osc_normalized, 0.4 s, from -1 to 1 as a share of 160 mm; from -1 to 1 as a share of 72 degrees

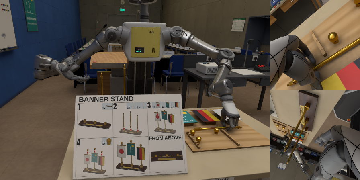R 406 -427 293, 23 91 33, -10 36 -93, 104, tips 9 -10 133, 25 112 135, 7 113 135, -11 113 131. L 673 344 11, 1 -1 -100, -100 4 -1, 10, tips 17 -32 122, 18 -69 123, 6 -47 80, -11 -44 71. Base. Camera 1481 -293 509, -94 15 -31, 15 99 2

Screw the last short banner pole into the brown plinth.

[0.000, 0.000, 0.000, 0.000, 0.000, 0.000, -1.00, 0.000, 0.000, 0.000, 0.000, 0.000, 0.000, 0.000, 0.000, 0.000, 0.000, 0.000, 0.000, 0.000, 0.000, 0.000, 0.000, 0.000, 0.000, 0.96, 0.008, -0.040, -0.006, 0.001, 0.025, 0.005, 0.000, 0.000, 0.000, 0.000, 0.000, 0.000, 0.000, 0.000, 0.000]
